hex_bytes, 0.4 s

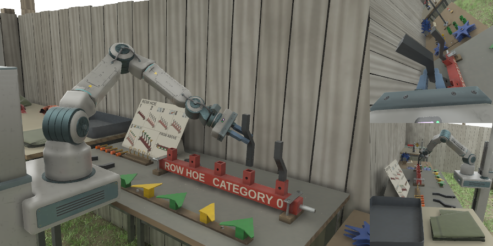R 231 305 1136, 86 43 -29, -51 63 -58, 15. Base. Camera 552, 0 22 98, 100 -2 0

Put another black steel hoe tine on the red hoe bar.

7D483281E81480F7FEFD0800800800
